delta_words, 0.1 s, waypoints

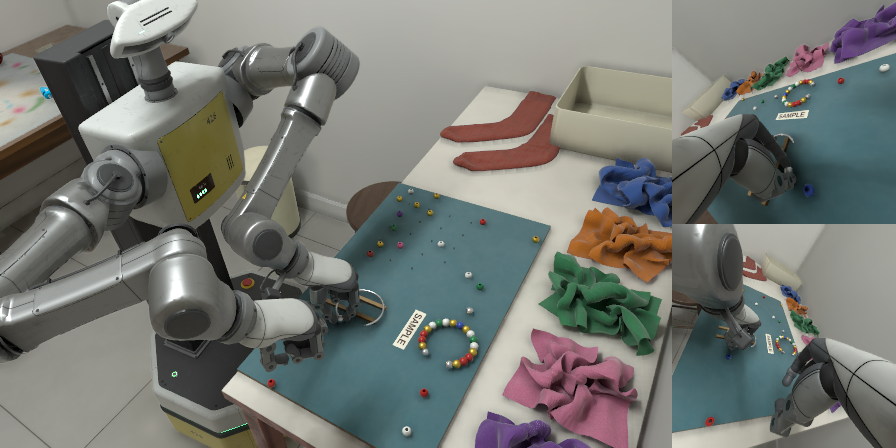R -130 647 464, 0 100 0, 92 0 39, 9, tips 17 32 122, 18 70 124, 7 47 80, -11 44 72. L -76 760 630, 0 100 0, -99 0 -17, 0, tips 17 -39 134, 18 -63 135, 7 -47 69, -11 -45 61. Camera 786, -7 65 76, 99 11 0

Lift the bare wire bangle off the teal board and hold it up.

R tipaway 0 close 1t500500500i500500500m500501500r500500500 L right 1 up 23 away 1 close 1t502484494i502515494m500499499r500500500
